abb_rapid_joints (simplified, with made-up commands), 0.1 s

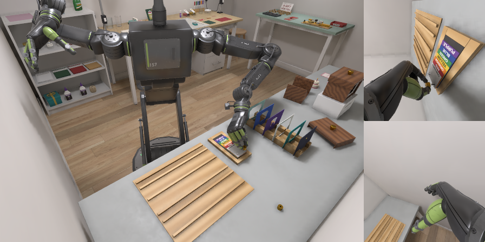R joints 66 111 -21 133 93 -73 109, 351 -366 409, 61 47 -64, 56 -83 -7, 96, tips 15 -12 123, 21 106 124, 4 106 125, -13 107 122, -28 104 102. L joints 62 73 -86 121 23 -34 3, 495 279 50, 62 33 -71, -46 89 0, 4, tips 15 -32 125, 16 -58 125, 6 -44 67, -10 -41 60, -22 -40 54. Torso joints 376. Base. Camera 1058 -84 683, -76 14 -63, 18 98 1
T_ROB_R: MoveAbsJ [66.1,111.4,-20.8,132.7,93.4,-72.7,108.7], v10, fine, tool0;
T_ROB_R: g_MoveTo 96.0;
T_ROB_R: Set_thumb [15.0,-12.0,123.1];
T_ROB_R: Set_index [21.1,105.6,124.2];
T_ROB_R: Set_middle [3.9,106.3,125.3];
T_ROB_R: Set_ring [-12.5,106.7,121.6];
T_ROB_R: Set_little [-28.2,104.4,102.2];
T_ROB_L: MoveAbsJ [62.3,73.1,-85.7,120.9,22.9,-34.0,3.0], v10, fine, tool0;
T_ROB_L: g_MoveTo 3.6;
T_ROB_L: Set_thumb [15.1,-32.1,124.5];
T_ROB_L: Set_index [16.1,-57.6,125.5];
T_ROB_L: Set_middle [6.4,-44.0,66.6];
T_ROB_L: Set_ring [-9.9,-41.2,59.7];
T_ROB_L: Set_little [-21.6,-40.1,54.1];
Set_torso [376.3];
Set_base [0.0,0.0,0.0];

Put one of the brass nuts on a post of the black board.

T_ROB_L: MoveAbsJ [62.3,73.1,-85.7,121.0,22.7,-34.0,3.1], v10, fine, tool0;
T_ROB_L: g_MoveTo 0.0;
T_ROB_L: Set_thumb [15.9,-38.2,122.5];
T_ROB_L: Set_index [16.1,-52.1,123.7];
T_ROB_L: Set_middle [6.3,-43.8,67.0];
T_ROB_L: Set_ring [-10.0,-41.5,60.3];
T_ROB_L: Set_little [-21.4,-40.3,54.9];
